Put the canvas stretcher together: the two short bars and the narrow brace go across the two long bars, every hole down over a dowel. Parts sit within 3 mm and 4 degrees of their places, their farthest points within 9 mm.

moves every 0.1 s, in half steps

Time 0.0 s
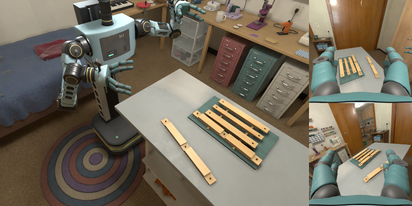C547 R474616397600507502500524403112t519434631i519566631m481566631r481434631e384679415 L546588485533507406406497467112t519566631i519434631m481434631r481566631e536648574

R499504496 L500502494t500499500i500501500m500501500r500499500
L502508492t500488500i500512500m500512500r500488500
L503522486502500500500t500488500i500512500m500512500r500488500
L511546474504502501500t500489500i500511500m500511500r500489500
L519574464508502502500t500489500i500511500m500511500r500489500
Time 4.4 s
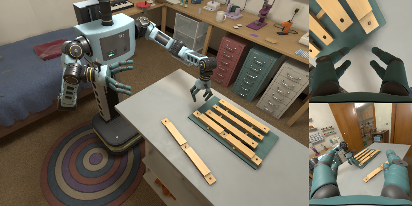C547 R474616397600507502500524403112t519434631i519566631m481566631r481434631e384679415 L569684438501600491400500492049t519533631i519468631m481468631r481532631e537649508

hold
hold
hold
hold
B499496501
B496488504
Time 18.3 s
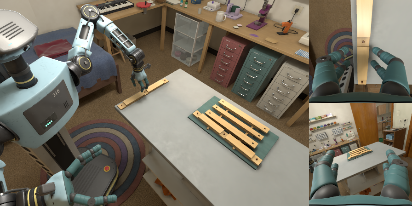C547 R466616297590507544541524412112t519434631i519566631m481566631r481434631e378679277 L482685465507600507568500427052t519534631i519466631m481466631r481534631e417596490

L552494620500488500500
L552502622500488500500
L549506615500490500500
L538506594500492498500
L527506566502494499500
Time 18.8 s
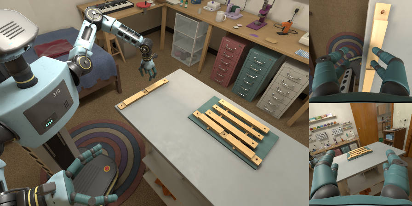C547 R467616298590507544541524412112t519434631i519566631m481566631r481434631e378679277 L493684489505600505573500432051t519534631i519466631m481466631r481534631e420600492

L513504538
hold
hold
hold
hold
hold
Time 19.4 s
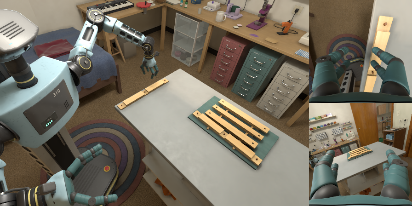C547 R467616298590507544541524412112t519434631i519566631m481566631r481434631e378679277 L495685494505600507575501433051t519534631i519466631m481466631r481534631e421601492

hold
L499500498
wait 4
B497503495
B491509487
B484515478
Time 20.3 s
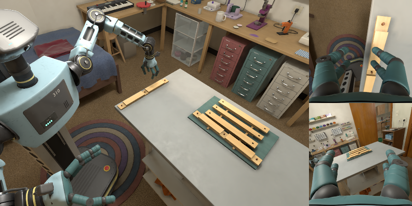C547 R465617297590507542540524411112t519434631i519566631m481566631r481434631e375679279 L496684493505600507573501432051t519534631i519466631m481466631r481534631e422601494

B478521470
B473526461
B469532454
B465537447
B461541441
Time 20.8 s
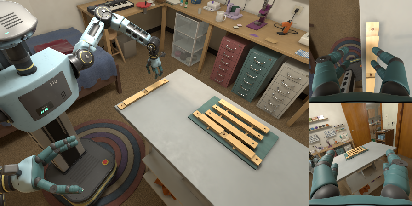C547 R442616305596507528525524406112t519434631i519566631m481566631r481434631e351679300 L504684493507600506562501421051t519534631i519466631m481466631r481534631e432601505

L500504502 B457544437
B455546434
B454548431
B453550429
B453550429
